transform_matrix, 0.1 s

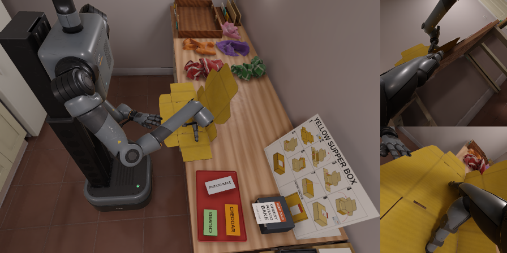R 511 -66 820, 2 -5 -100, -4 100 -5, 96, tips 19 -31 113, 33 140 100, 6 150 104, -21 138 103. L 286 27 706, 68 -34 -65, -58 30 -76, 28, tips 58 -103 74, 33 -142 97, 6 -153 101, -22 -144 97. Base. Camera 368 -780 1743, 10 62 -78, 99 -8 6
right matrix: -0.999 -0.039 0.022 0.511 -0.040 0.998 -0.052 -0.066 -0.020 -0.053 -0.998 0.820; gripper: 0.096; thumb: 0.019 -0.031 0.113; index: 0.033 0.140 0.100; middle: 0.006 0.150 0.104; ring: -0.021 0.138 0.103
left matrix: -0.449 -0.581 0.679 0.286 -0.893 0.299 -0.336 0.027 -0.008 -0.757 -0.653 0.706; gripper: 0.028; thumb: 0.058 -0.103 0.074; index: 0.033 -0.142 0.097; middle: 0.006 -0.153 0.101; ring: -0.022 -0.144 0.097
base: 0.000 0.000 0.000

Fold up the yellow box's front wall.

right matrix: -0.999 -0.041 0.010 0.510 -0.041 0.998 -0.047 -0.067 -0.008 -0.048 -0.999 0.810; thumb: 0.020 -0.028 0.115; index: 0.033 0.139 0.101; middle: 0.006 0.145 0.110
left matrix: -0.426 -0.602 0.675 0.289 -0.905 0.288 -0.314 0.024 -0.006 -0.744 -0.668 0.720; gripper: 0.027
